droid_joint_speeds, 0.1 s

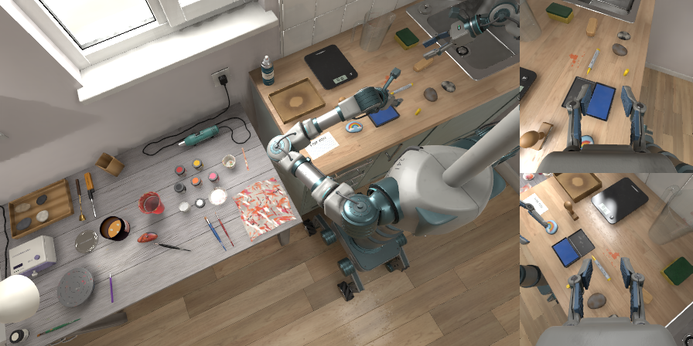R joints 3 101 14 112 -53 61 -33, 450 -350 1119, 40 54 -74, 81 -59 0, 47. L joints 76 17 -65 123 -113 66 27, 366 -155 1062, 14 -77 -62, -97 -24 8, 51. Torso joints 329. Base. Camera -37 501 1973, 37 -9 -92, -44 -89 -9

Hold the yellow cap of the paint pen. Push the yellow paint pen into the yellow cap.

[-0.79, 0.16, 0.23, -0.15, 0.49, -0.08, -1.06, 0.55, -0.03, -0.48, -0.33, -0.04, -0.70, 0.23, 0.59, 0.51, 0.000, 0.000, 0.000, 0.00]
